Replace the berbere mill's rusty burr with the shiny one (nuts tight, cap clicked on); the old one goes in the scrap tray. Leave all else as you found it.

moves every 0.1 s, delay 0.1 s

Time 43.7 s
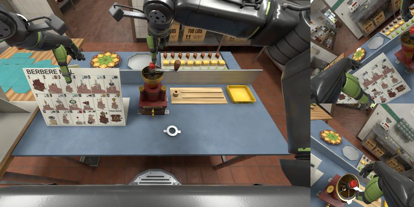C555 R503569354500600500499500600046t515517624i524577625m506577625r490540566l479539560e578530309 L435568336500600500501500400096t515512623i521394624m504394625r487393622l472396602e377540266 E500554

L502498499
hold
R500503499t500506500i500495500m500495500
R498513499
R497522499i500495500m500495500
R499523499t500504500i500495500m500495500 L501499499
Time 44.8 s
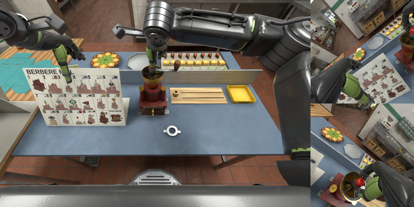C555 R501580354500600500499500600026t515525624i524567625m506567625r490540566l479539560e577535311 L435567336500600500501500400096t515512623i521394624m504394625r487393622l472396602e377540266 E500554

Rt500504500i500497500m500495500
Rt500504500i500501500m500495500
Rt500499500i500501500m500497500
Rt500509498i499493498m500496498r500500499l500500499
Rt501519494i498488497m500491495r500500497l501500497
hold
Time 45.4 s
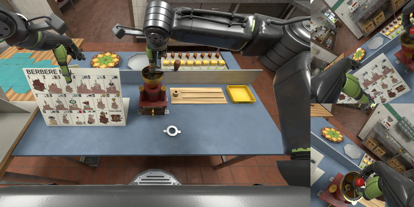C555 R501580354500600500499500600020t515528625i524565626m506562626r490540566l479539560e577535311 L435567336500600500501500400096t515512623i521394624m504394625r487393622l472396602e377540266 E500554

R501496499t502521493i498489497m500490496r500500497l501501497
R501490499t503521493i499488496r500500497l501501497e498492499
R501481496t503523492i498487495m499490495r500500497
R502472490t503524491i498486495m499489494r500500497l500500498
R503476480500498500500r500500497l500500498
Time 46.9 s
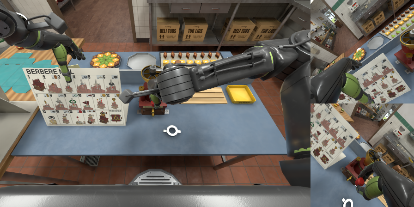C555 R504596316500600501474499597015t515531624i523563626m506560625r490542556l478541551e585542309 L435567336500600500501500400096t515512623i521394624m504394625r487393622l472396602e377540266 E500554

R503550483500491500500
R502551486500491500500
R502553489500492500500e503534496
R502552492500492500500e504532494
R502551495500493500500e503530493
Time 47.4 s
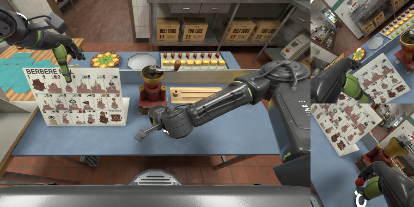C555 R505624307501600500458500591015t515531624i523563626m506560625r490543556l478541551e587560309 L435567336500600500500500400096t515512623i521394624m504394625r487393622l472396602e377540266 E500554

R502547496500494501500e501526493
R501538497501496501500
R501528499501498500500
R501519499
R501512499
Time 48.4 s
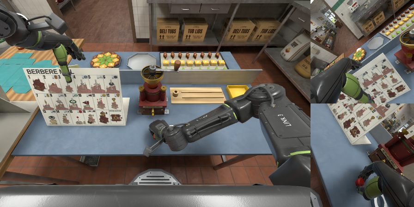C554 R504650306500600501449499586015t515531624i523562625m506559625r490543556l478541551e587575305 L435567336500600500501500400096t515512623i521394624m504394625r487393622l472396602e376540267 E500554

Rt500503500i500498500m500499500
Rt500498500i500502500m500502500
Rt500496500i500504500m501504500
Rt500492500i499508500m500509500r500499501l500499501
R503505498t501484500i500517500m500518500r500499502l501497503
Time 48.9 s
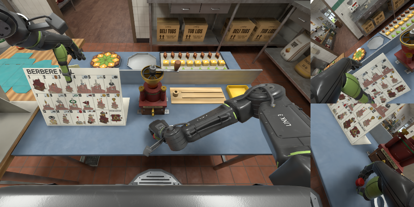C554 R504650306500600500449500586019t515529624i524564625m506562625r490543556l478541551e587575305 L435567336500600500500500400096t515512623i521394624m504394625r487393622l472396602e377540267 E500554

Rt501482501i500519500m500517500r500498506l500498505
Rt501481501i500519500m500515500r500499504
Rt500485501i500513500l500500503
Rt500486501r500498503
Rt499490501i501500500m500503500r500499505l501500504
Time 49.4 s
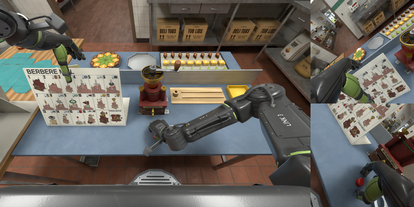C555 R504650306500600500449500586051t516518623i523585625m506582625r490541561l478539556e587575305 L435567336500600500500500400096t515512623i521394624m504394625r487393622l472396602e377540267 E500554

Rt499497501i500495501m500497501
R503500497t499500501i500494501
R503488497i500494501e501491503
R502473498t500501500i500495500m500495500e502482505
R501460500500499500500t500501500i500496500e504474506
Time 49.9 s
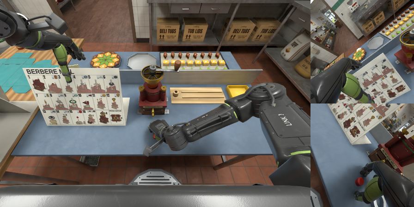C555 R505648306500600500449500586051t515515625i523582626m506581626r490540566l479539560e587573305 L435567336500600500501500400096t515512623i521394624m504394625r487393622l472396602e377540267 E500554

R500454501500498500500t501511498i500495499m500494498r500500499l500500499e505469506
R500449502500498500500t500501500i500498500m500499500r500500501l501500500e505464505
R500446504500497500500t500499500r500500501l501500500e506459503
R500446506500497500500r500500501l500500501e507457501
R500447509500497500500e507459497
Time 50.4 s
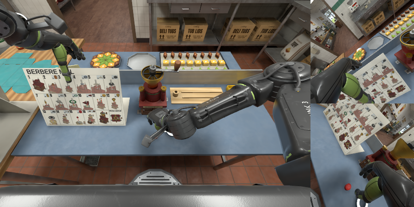C555 R505623307500600500446500584042t515519624i524577626m506576625r490540566l479539560e590556308 L435567336500600500501500400096t515512623i521394624m504394625r487393622l472396602e377540266 E500554

R499447512500496500500e509461494
R499448516499496501500e510463491
R499449520499496501500e510464489
R499452525500496500500
R499456529500497500500
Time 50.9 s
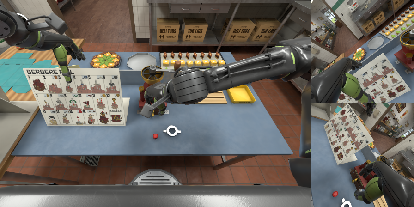C555 R504595315500600500441500581045t515517624i524577626m506577625r490540567l479539560e595534304 L435567336500600500500500400096t515512623i521394624m504394625r487393622l472396602e376540266 E500554

R498459534500497500500
R498464539500496500500
R498470543500496501500
R498477547501497501500
R498488547501498500500e486502508
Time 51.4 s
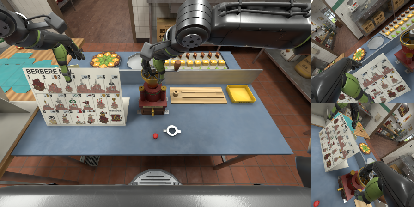C555 R502574335500600499435501576045t515517624i524577626m506577625r490540567l479539560e594527302 L435567336500600500501500400096t515512623i521394624m504394625r487393622l472396602e377540266 E500554

R499503541501498500500e485506509
R500511530501498500500
R501508514
R501502502
R501499498
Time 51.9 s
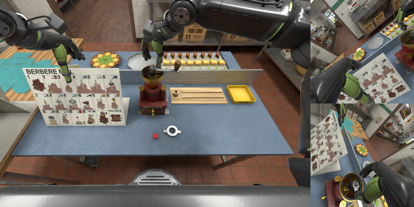C555 R501575354500600499432501574045t515517624i524577626m506577625r490540567l479539560e588530306 L435567336500600500501500400096t515512623i521394624m504394625r487393622l472396602e377540266 E500554

hold
R501502499t500505500i500494500m500495500
R500511498
R500518498t500505500i500494500m500495500
R501519498t500504500i500494500m500495500
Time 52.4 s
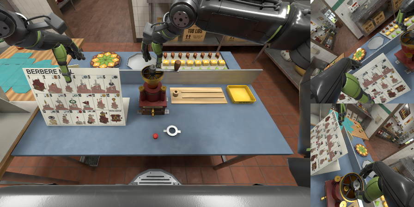C555 R501577354500600500432500574038t515520624i524573626m506574625r490540567l479539560e588531306 L435567336500600500501500400096t515512623i521394624m504394625r487393622l472396602e376540266 E500554

R502514498t500504500i500494500m500495500
R502507498t500504500i500494500m500495500
Rt500504500i500494500m500495500
Rt500504500i500494500m500495500
Rt500505500i500500499m500495500
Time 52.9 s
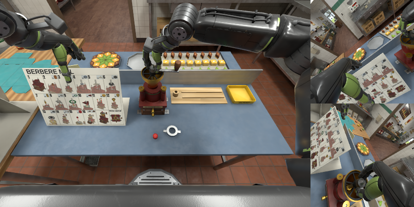C555 R501583354500600500432500574025t515525624i524565626m506566625r490540567l479539560e589534307 L435567336500600500500500400096t515512623i521394624m504394625r487393622l472396602e376540266 E500554

Rt500504499i500497499m500498499r500500499l500500499
Rt501516496i499491497m500494497r500500498l500500498
Rt502522492i498487496m499490495r500500497l501500497
Rr500500497
Rt502522493i498487496m500489496r500500497l501501497
R501498499m500488496r500500497
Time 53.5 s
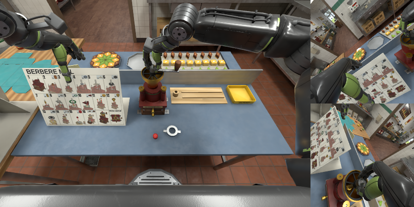C555 R501583354500600500433500574020t516528624i524563625m505564625r490540563l479539557e589534307 L435567336500600500501500400096t515512623i521394624m504394625r487393622l472396602e377540266 E500554

Rt502523493i498486496r500500497l501500498
Rt502524492m499488495r500500497l500500498
Rl500500498
R502498499t502525491r500501497l500500498
Rt502526491i497486495l500501498
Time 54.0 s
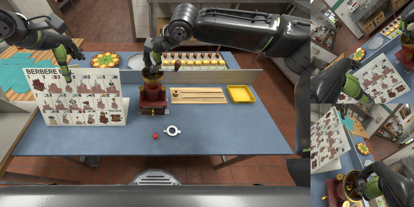C555 R501583354500600500433500574019t515528624i525562626m505563625r490540559l479540554e589534307 L435567336500600500501500400096t515512623i521394624m504394625r487393622l472396602e377540266 E500554

hold
Rt502527490i497485494m500488494r499501498
Rt502528490m500487494l500501499
R501493499t503528489r500501499
R501487498t503529489i496485494r500502499l500501499
R501481498t503531488i496484494m500486494
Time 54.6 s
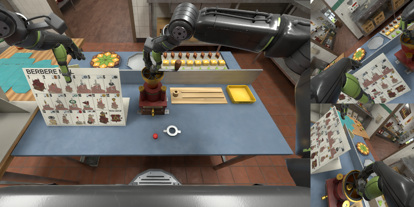C555 R501583354500600500433500574019t515528624i525561625m506563625r490541556l478542551e589534306 L435567336500600500500500400096t515512623i521394624m504394625r487393622l472396602e377540266 E500554

R501479498
R501477499e497488498
R501477499e496487498
R501484499
hold
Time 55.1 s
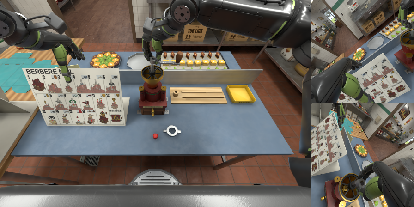C555 R501572354500600500433500574019t514528624i524561625m506563625r490543556l478542551e588528305 L435567336500600500501500400096t515512623i521394624m504394625r487393622l472396602e376540266 E500554

hold
hold
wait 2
R501499498t505531488
hold
hold
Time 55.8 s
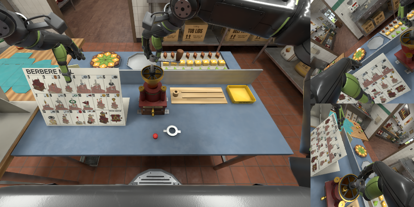C555 R501571354500600500432500574019t514528624i524561625m506563625r490543556l478542551e588528305 L435567336500600500500500400096t515512623i521394624m504394625r487393622l472396602e376540266 E500554

R511493494
R522489489
R534498484500499500500
R541513480500498500500
R544521480500497500500
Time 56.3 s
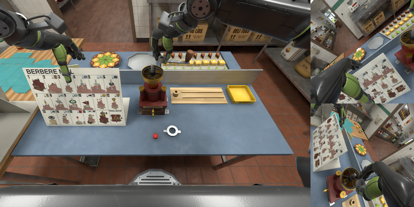C555 R512570349500600500432500573019t515528624i524561625m506563625r490543556l478542551e597528301 L435567336500600500500500400096t515512623i521394624m504394625r487393622l472396602e377540266 E500554

R543523480500497499500e538514475
R543524480499498499500e536513472
R542524480499498500500
R541525480500497500500
R541526480500497499500
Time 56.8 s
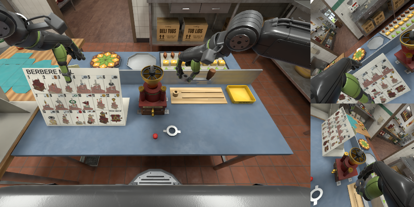C555 R535584338499600500428499570019t515528624i524561625m506563625r490543556l478542551e618537287 L435567336500600500501500400096t515512623i521394624m504394625r487393622l472396602e376540266 E500554

R541527480500497499500
R541527481499497499500
R540527481499497500500
R540528481500497500500
R540529481500497499500t506531488m499486493
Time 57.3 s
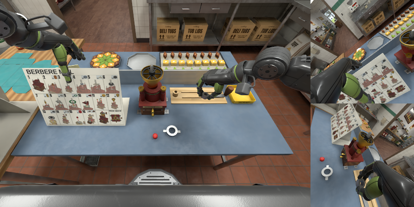C555 R557599328500600500425500566019t515528624i524561625m506563625r490543556l478542551e631547266 L435567336500600500500500400096t515512623i521394624m504394625r487393622l472396602e376540266 E500554

R539529481500497499500
R538530482500497499500
R538531482500497499500
R537532482500497499500
R536532483
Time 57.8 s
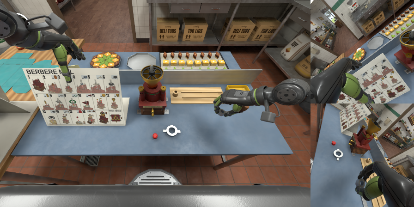C555 R578616319500600500421500561019t517528624i524561625m505562625r490543556l478542551e637551245 L435567336500600500500500400096t515512623i521394624m504394625r487393622l472396602e376540267 E500554

R535534483500498499500
R533536484500497499500
R530539485t503531488
R525540488500498499500
R515534492
